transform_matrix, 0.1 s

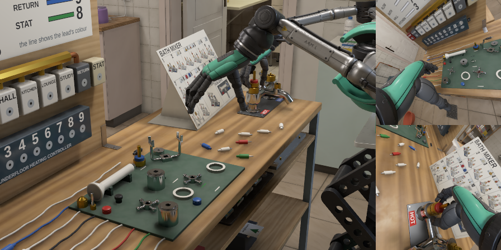R 505 -216 113, 0 -3 -100, 64 77 -2, 42, tips 15 18 124, 24 75 125, 7 75 125, -10 40 66, -21 39 59. L 312 494 273, 1 0 -100, -88 -47 -1, 96, tips 15 12 123, 21 -106 124, 4 -106 125, -13 -107 122, -28 -104 102. Base. Camera -158 1464 648, 46 -81 -36, -87 -49 0
right matrix: -0.769 0.639 -0.003 0.505 0.639 0.769 -0.025 -0.216 -0.013 -0.021 -1.000 0.113; gripper: 0.042; thumb: 0.015 0.018 0.124; index: 0.024 0.075 0.125; middle: 0.007 0.075 0.125; ring: -0.010 0.040 0.066; little: -0.021 0.039 0.059
left matrix: 0.475 -0.880 0.010 0.312 -0.880 -0.475 0.000 0.494 0.005 -0.008 -1.000 0.273; gripper: 0.096; thumb: 0.015 0.012 0.123; index: 0.021 -0.106 0.124; middle: 0.004 -0.106 0.125; ring: -0.013 -0.107 0.122; little: -0.028 -0.104 0.102
base: 0.000 0.000 0.000

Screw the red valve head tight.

right matrix: -0.951 0.309 0.003 0.507 0.309 0.951 -0.012 -0.216 -0.006 -0.011 -1.000 0.114
left matrix: 0.475 -0.880 0.009 0.312 -0.880 -0.475 0.000 0.494 0.005 -0.008 -1.000 0.273
